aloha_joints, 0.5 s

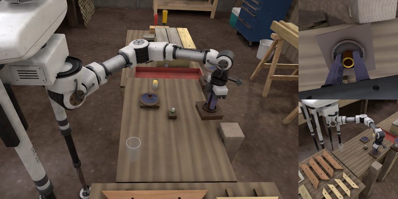R joints -49 96 85 78 -96 -96 -34, 827 99 120, -1 -1 -100, 8 -100 1, 20. Torso joints 600. Base. Camera 479 -608 720, 7 77 -63, 100 -5 5
[-0.855, 1.678, 1.484, 1.363, -1.670, -1.684, -0.599, 0.18, 0.600, 0.000, 0.000, 0.000]

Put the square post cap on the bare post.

[-0.657, 1.659, 1.515, 1.017, -1.621, -1.671, -0.361, 0.00, 0.601, 0.000, 0.000, 0.000]
